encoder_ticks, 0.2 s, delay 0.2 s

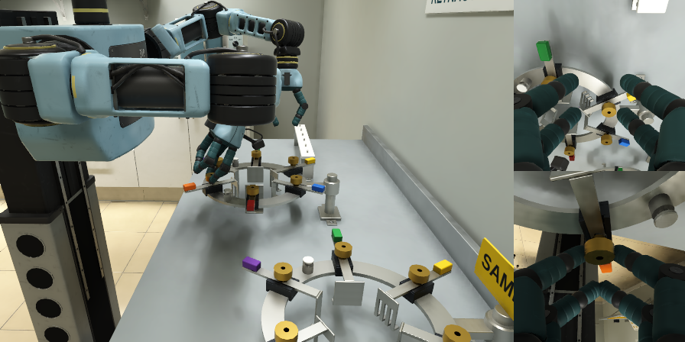R joints 90 7 -98 101 -60 94 -18, 245 11 140, -51 -22 -83, 36 -93 3, 18, tips 18 -17 130, 19 18 131, -19 5 126, -19 -5 126. L joints 126 61 -123 114 -67 75 45, 432 221 201, 0 -19 -98, 100 -1 0, 36, tips 18 26 131, 19 -26 131, -19 -26 131, -19 26 131. Torso joints 703. Base. Camera 382 -721 452, -3 92 -39, 100 3 0
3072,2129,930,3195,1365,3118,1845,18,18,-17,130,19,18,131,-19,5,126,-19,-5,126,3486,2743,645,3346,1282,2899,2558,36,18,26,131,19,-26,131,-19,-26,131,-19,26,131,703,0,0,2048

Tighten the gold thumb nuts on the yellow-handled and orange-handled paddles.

3071,2128,930,3195,1365,3118,1846,4,18,4,121,19,-17,111,-19,-14,115,-19,14,115,3502,2642,623,3424,1152,2777,3376,36,18,26,131,19,-26,131,-19,-26,131,-19,26,131,703,0,0,2048
